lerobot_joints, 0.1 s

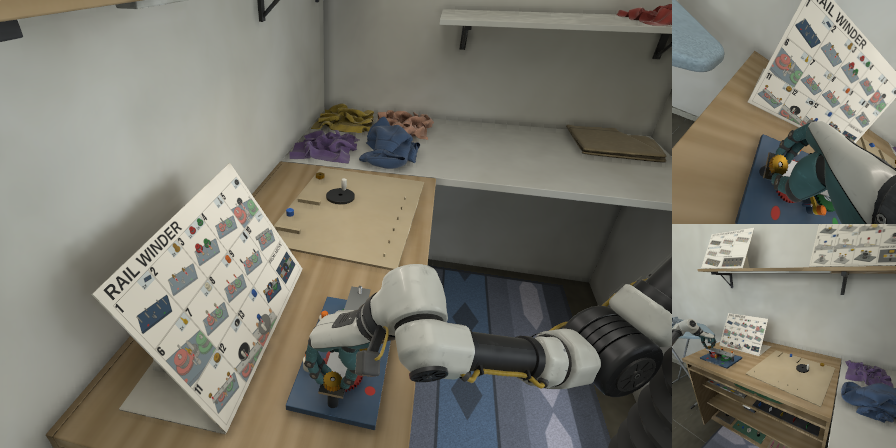R joints 34 -5 81 -26 -82 37, 593 -258 79, 0 1 -100, 78 -63 -1, 21, tips 14 29 124, 24 67 125, 6 64 125, -10 42 56, -22 41 51. Torso joints 345. Base. Camera 684 162 642, -18 -82 -54, -98 21 0
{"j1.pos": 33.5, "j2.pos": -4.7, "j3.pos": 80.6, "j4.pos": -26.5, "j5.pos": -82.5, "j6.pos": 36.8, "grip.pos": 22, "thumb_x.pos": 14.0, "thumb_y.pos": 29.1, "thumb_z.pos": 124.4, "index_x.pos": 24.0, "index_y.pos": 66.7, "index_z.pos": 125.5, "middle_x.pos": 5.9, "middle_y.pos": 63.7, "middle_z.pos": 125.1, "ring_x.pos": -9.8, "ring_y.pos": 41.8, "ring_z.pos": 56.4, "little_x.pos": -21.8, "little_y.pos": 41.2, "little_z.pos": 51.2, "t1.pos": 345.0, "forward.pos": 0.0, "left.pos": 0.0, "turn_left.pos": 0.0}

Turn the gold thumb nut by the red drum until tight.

{"j1.pos": 39.9, "j2.pos": -8.2, "j3.pos": 66.8, "j4.pos": -40.8, "j5.pos": -90.2, "j6.pos": 65.5, "grip.pos": 6, "thumb_x.pos": 18.4, "thumb_y.pos": 45.9, "thumb_z.pos": 119.5, "index_x.pos": 22.0, "index_y.pos": 57.4, "index_z.pos": 122.5, "middle_x.pos": 6.4, "middle_y.pos": 57.4, "middle_z.pos": 122.9, "ring_x.pos": -10.6, "ring_y.pos": 42.2, "ring_z.pos": 55.8, "little_x.pos": -21.6, "little_y.pos": 41.6, "little_z.pos": 50.7, "t1.pos": 345.0, "forward.pos": 0.0, "left.pos": -0.1, "turn_left.pos": 0.0}
